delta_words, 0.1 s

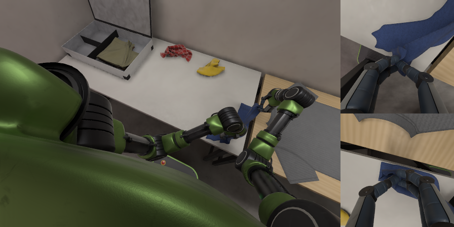R 545 681 362, 0 100 0, -11 0 -99, 0, tips 0 -4 140, 12 7 144, -12 7 144. L 298 681 188, 0 100 0, 100 0 -8, 0, tips 0 7 145, 12 -4 147, -12 -4 146. Base. Head 26 64. Camera 782, 0 90 43, 100 0 0

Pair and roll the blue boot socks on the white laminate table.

R left 10 down 25 away 14t500515492i500485492m500485493 L left 10 down 25 away 15 ccw 2t500472482i500523487m500522488 B500500500
